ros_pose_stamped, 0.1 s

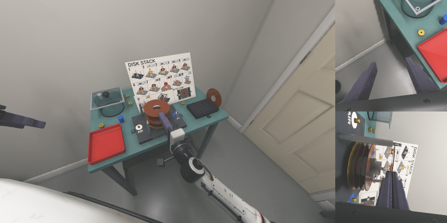R 487 138 986, 78 63 0, 0 0 100, 1. L 270 574 1045, 41 10 -90, 25 -97 1, 65. Base. Head 15 45. Camera 149 20 1369, 69 18 -71, 25 -97 0
right_pose: {position: {x: 0.4874, y: 0.1381, z: 0.9855}, orientation: {x: 0.304, y: 0.637, z: 0.640, w: 0.304}}
right_gripper: {position: 0.0010}
left_pose: {position: {x: 0.2699, y: 0.5737, z: 1.0449}, orientation: {x: -0.968, y: -0.126, z: -0.217, w: 0.024}}
left_gripper: {position: 0.0653}
base: {forward: 0.0000, left: 0.0000, turn_left: 0.000}
head: {pan: 0.255, tilt: 0.783}

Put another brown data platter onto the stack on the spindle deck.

right_pose: {position: {x: 0.4887, y: 0.1371, z: 0.9803}, orientation: {x: 0.306, y: 0.637, z: 0.640, w: 0.303}}
right_gripper: {position: 0.0001}
left_pose: {position: {x: 0.2701, y: 0.5733, z: 1.0447}, orientation: {x: -0.968, y: -0.125, z: -0.215, w: 0.027}}
base: {forward: 0.0001, left: 0.0000, turn_left: 0.000}
